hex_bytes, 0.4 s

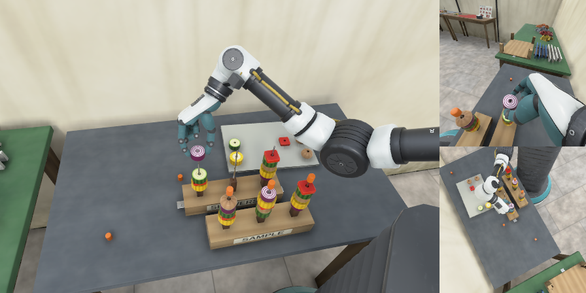R -37 540 445, 9 85 -51, -98 -1 -18, 20, tips 15 22 124, 15 69 125, 7 44 64, -10 42 58, -21 41 52. Base. Camera 791, 3 76 65, 100 -4 0

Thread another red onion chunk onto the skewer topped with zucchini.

71B7FA97D8017F97F9F487F07F2802800800800800800800800800800800800800800800800
